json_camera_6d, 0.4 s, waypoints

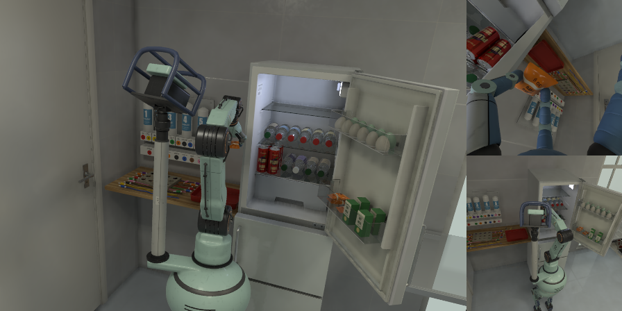R -12 -53 1620, -2 62 78, -100 1 -3, 96, tips 0 -45 147, 97 56 127, -7 7 147. Base. Camera 925, 7 -95 -31
{"arm": {"position": [-0.012, -0.053, 1.620], "rotation": [0.026, 0.785, -0.619, -0.999, 0.008, -0.032], "gripper": 0.096, "thumb": [0.000, -0.045, 0.147], "index": [0.097, 0.056, 0.127], "middle": [-0.007, 0.007, 0.147]}, "base": [0.000, 0.000, 0.000]}

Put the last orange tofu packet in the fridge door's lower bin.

{"arm": {"position": [-0.013, -0.053, 1.620], "rotation": [0.026, 0.785, -0.619, -0.999, 0.010, -0.031], "gripper": 0.093, "thumb": [0.000, -0.044, 0.147], "index": [0.098, 0.056, 0.126], "middle": [-0.007, 0.004, 0.147]}, "base": [-0.002, -0.004, -0.201]}
